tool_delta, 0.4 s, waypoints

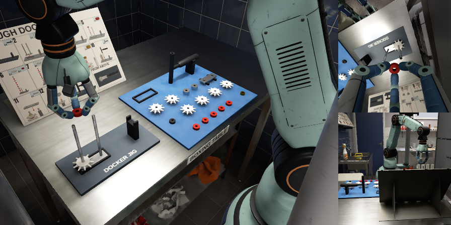R -202 390 462, 1 100 1, -99 1 15, 20, tips 0 -19 146, 15 10 146, -15 9 146. Base. Camera 598, 3 65 76, 100 -4 0

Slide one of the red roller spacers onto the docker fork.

R508513500499500500486t500503499i496498498m504498498 B500500500
